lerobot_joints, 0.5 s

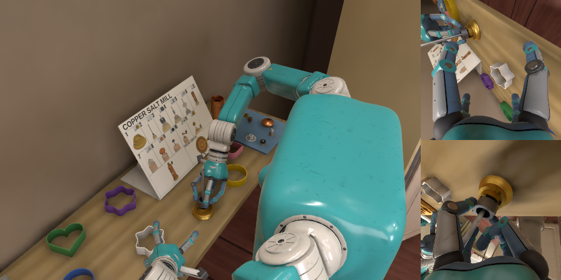R joints 65 53 -82 127 -109 48 81, 319 -74 877, -1 52 -85, -99 -11 -5, 32, tips 0 -40 124, -17 0 79, 0 5 122, -43 0 123. L joints 61 77 -93 135 26 -11 72, 339 144 910, 28 -77 -58, -66 28 -70, 126, tips 0 73 123, 73 0 123, 0 -73 123, -73 0 123. Torso joints 459. Base. Camera 56 627 1697, 28 -74 -62, -93 -36 1
{"right_j1.pos": 64.8, "right_j2.pos": 53.3, "right_j3.pos": -81.7, "right_j4.pos": 127.1, "right_j5.pos": -109.1, "right_j6.pos": 48.1, "right_j7.pos": 80.7, "right_grip.pos": 25, "right_thumb_x.pos": 0.0, "right_thumb_y.pos": -39.8, "right_thumb_z.pos": 124.2, "right_index_x.pos": -17.3, "right_index_y.pos": 0.0, "right_index_z.pos": 79.0, "right_middle_x.pos": 0.0, "right_middle_y.pos": 5.3, "right_middle_z.pos": 122.1, "right_ring_x.pos": -42.8, "right_ring_y.pos": 0.0, "right_ring_z.pos": 123.1, "left_j1.pos": 61.0, "left_j2.pos": 77.0, "left_j3.pos": -93.5, "left_j4.pos": 135.3, "left_j5.pos": 25.8, "left_j6.pos": -11.5, "left_j7.pos": 71.7, "left_grip.pos": 100, "left_thumb_x.pos": 0.0, "left_thumb_y.pos": 72.7, "left_thumb_z.pos": 123.1, "left_index_x.pos": 72.8, "left_index_y.pos": 0.0, "left_index_z.pos": 123.1, "left_middle_x.pos": 0.0, "left_middle_y.pos": -72.8, "left_middle_z.pos": 123.1, "left_ring_x.pos": -72.8, "left_ring_y.pos": 0.0, "left_ring_z.pos": 123.1, "t1.pos": 458.6, "forward.pos": 0.0, "left.pos": 0.0, "turn_left.pos": 0.0}

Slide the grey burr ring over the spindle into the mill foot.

{"right_j1.pos": 65.1, "right_j2.pos": 53.5, "right_j3.pos": -81.5, "right_j4.pos": 127.3, "right_j5.pos": -108.7, "right_j6.pos": 48.2, "right_j7.pos": 80.6, "right_grip.pos": 13, "right_thumb_x.pos": 0.0, "right_thumb_y.pos": -32.9, "right_thumb_z.pos": 123.2, "right_index_x.pos": -17.3, "right_index_y.pos": 0.0, "right_index_z.pos": 78.9, "right_middle_x.pos": 0.0, "right_middle_y.pos": -2.4, "right_middle_z.pos": 117.7, "right_ring_x.pos": -43.4, "right_ring_y.pos": 0.0, "right_ring_z.pos": 123.0, "left_j1.pos": 61.0, "left_j2.pos": 77.0, "left_j3.pos": -93.5, "left_j4.pos": 135.4, "left_j5.pos": 25.8, "left_j6.pos": -11.5, "left_j7.pos": 71.7, "left_grip.pos": 100, "left_thumb_x.pos": 0.0, "left_thumb_y.pos": 72.7, "left_thumb_z.pos": 123.1, "left_index_x.pos": 72.8, "left_index_y.pos": 0.0, "left_index_z.pos": 123.1, "left_middle_x.pos": 0.0, "left_middle_y.pos": -72.8, "left_middle_z.pos": 123.1, "left_ring_x.pos": -72.8, "left_ring_y.pos": 0.0, "left_ring_z.pos": 123.1, "t1.pos": 458.6, "forward.pos": 0.0, "left.pos": 0.0, "turn_left.pos": 0.0}
